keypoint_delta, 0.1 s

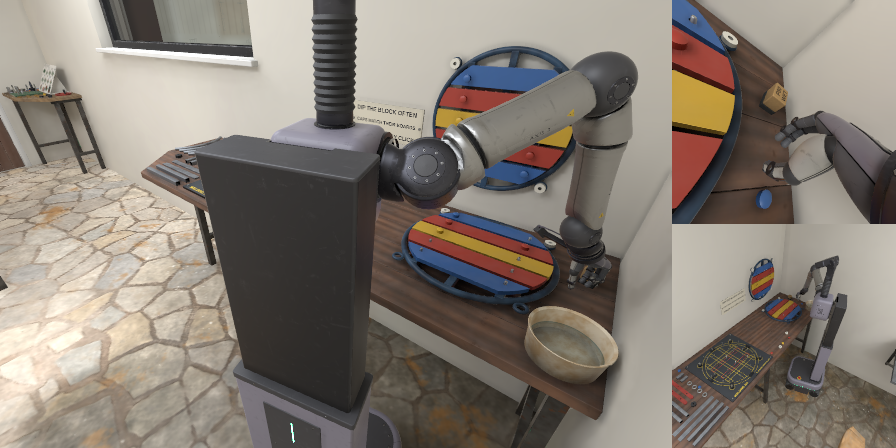R 581 528 604, 0 100 1, 96 0 28, 30, tips 12 18 104, 20 60 105, 6 61 105, -8 34 55. Base. Camera 594, 0 51 86, 100 0 0

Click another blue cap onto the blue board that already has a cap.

R484516448495500510508500485t500500500i500500500m500500500r500500500
